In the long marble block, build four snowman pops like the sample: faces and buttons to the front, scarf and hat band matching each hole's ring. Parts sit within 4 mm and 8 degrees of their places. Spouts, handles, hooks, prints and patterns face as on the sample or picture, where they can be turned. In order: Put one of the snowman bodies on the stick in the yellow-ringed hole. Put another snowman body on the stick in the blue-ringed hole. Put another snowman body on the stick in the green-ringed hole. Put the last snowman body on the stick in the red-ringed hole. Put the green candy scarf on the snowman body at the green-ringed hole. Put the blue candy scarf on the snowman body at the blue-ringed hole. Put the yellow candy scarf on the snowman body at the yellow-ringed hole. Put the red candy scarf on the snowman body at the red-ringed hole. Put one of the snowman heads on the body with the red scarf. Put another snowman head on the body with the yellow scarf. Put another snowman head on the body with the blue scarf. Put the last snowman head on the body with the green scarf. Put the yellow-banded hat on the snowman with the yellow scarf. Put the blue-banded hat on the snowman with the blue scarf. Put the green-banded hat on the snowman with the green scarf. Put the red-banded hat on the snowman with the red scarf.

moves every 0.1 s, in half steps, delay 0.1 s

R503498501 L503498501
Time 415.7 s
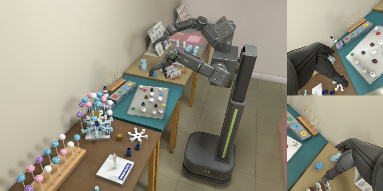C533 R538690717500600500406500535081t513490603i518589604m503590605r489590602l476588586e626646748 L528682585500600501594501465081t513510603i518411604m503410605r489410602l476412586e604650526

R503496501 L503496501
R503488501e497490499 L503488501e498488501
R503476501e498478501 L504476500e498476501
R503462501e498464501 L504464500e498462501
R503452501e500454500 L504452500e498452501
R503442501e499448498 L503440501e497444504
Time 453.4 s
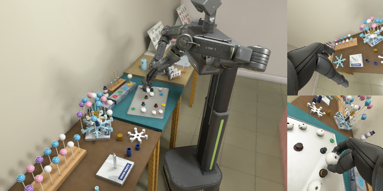C533 R509738640501600500422501438032t512518604i520562605m505562605r492534550l482534545e555650709 L520630482499600501599500516081t513510603i518411604m503410605r489410602l476412586e615598468

R414418580498558501500
R410424582500560500500r500501498l500501499
R409430583500562500500
R407436584501562502500
R406440586501562502500e485482497
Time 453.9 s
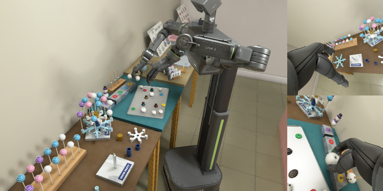C533 R489721658501600499402500478032t512518604i520562605m505562605r492535547l482535543e557642712 L520630482499600501599500516081t513510603i518411604m503410605r489410602l476412586e615598468

R403444588501562502500
R399448590503560501500
R397454591503558501500t502518495r499501499l500501500
R398460593503554501500
R398468593501550502500
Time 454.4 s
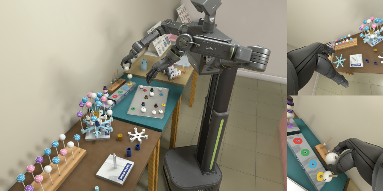C533 R466711677500600500402501522031t512518604i520562605m505562605r491536547l482535543e551641709 L519630482499600501599501516081t513510603i518411604m503410605r489410602l476412586e615598468

R407478584501542502500
R422490570501532502500
R447496548503520501500
R473500526503510501500
hold
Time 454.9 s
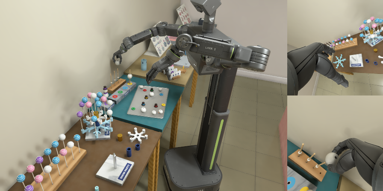C533 R451708691501600499410501543031t512518604i520562605m505562605r491536547l481535543e542644704 L519630482499600501599500516081t513510603i518411604m503410605r489410602l476412586e615599468

hold
hold
R502500499
hold
hold
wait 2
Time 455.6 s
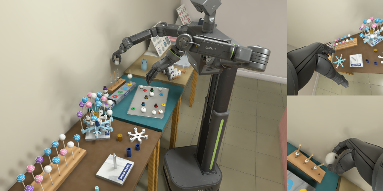C533 R451708691500600500410500544031t512518604i520562605m505562605r491536547l481535543e542644704 L519630482499600501599500516081t513510603i518411604m503410605r489410602l476412586e615598468

hold
hold
hold
R503498498
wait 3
R504516503
R506534503
R506544503
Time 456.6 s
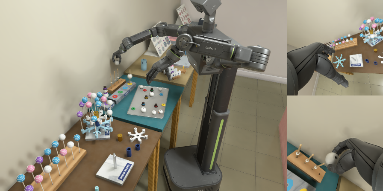C533 R451710691500600500410500544031t512518604i520562605m505562605r491536547l481535543e542645703 L520630482499600501599500516081t513510603i518411604m503410605r489410602l476412586e615599468

R504542503
R504532503
R503522501
R503514501
R502514499
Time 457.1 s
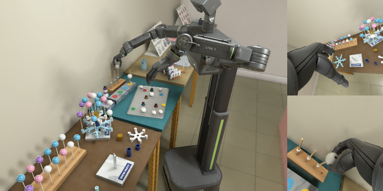C533 R451717692500600500410500544031t512518604i520562605m505562605r491536547l481535543e541648702 L519630482499600501599500516081t513510603i518411604m503410605r489410602l476412586e615599468

R502520499
R503530501
R502552503
R500570504
R498584505
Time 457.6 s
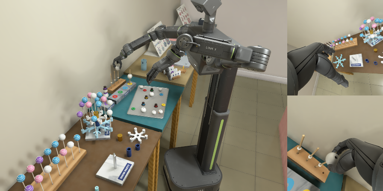C533 R451724692500600500410500544031t512518604i520562605m505562605r491536547l481535543e540652700 L520630482499600501599501516081t513510603i518411604m503410605r489410602l476412586e615598468

R498582505e478534469
R500570504
R502550503
R504530503
hold
